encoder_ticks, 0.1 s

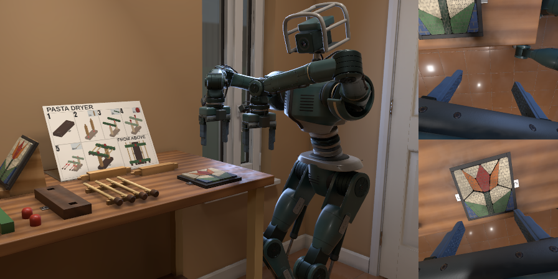R joints 103 1 -102 61 -73 87 -43, 528 29 152, 0 -1 -100, -98 -19 0, 90. L joints 116 37 -114 112 -73 76 -26, 410 136 133, -1 1 -100, -100 9 1, 90. Torso joints 391. Base. Camera 1240 1273 405, -48 -86 -17, -87 48 0
3222,2056,890,2738,1215,3039,1563,90,3368,2465,746,3321,1217,2909,1747,90,391,0,0,2048

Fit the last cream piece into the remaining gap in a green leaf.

done
